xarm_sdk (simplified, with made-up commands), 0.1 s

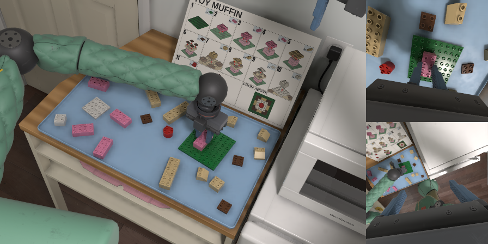R 519 -429 581, 0 0 -100, -48 -88 0, 110. L 644 -203 42, 0 0 -100, -43 -90 0, 25. Camera -105 -216 1079, 60 6 -79, 17 -98 5
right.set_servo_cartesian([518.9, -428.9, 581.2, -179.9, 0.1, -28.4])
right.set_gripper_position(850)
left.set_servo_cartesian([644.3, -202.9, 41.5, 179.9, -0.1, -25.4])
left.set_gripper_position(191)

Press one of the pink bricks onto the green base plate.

right.set_servo_cartesian([518.7, -428.9, 581.1, -179.9, 0.1, -28.4])
left.set_servo_cartesian([644.0, -203.3, 42.0, 179.9, 0.0, -25.4])
left.set_gripper_position(100)
